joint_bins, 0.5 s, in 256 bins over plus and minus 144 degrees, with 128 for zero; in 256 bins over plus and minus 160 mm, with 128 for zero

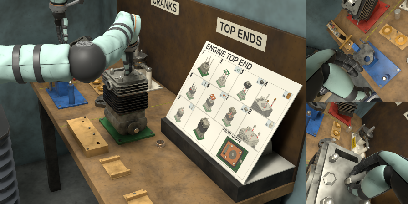R joints 88 50 -68 84 113 -66 10, 581 -74 1009, 0 -1 -100, 51 86 -1, 8, tips 11 30 103, 20 52 105, 5 48 104. L joints 120 74 -104 112 -106 104 -67, 455 228 1048, -1 -42 -91, 0 -91 42, 32, tips 13 -16 105, 20 -61 105, 5 -62 105. Torso joints 239. Base. Camera 96 -1165 1477, 42 79 -44, 89 -46 2

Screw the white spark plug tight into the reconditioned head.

141 124 112 136 109 110 210 0 129 128 128 128 127 128 128 128 128 128 128 128 128 128 128 128 103 128 128 128 128 128 128 128 128 128 128 128 128 128
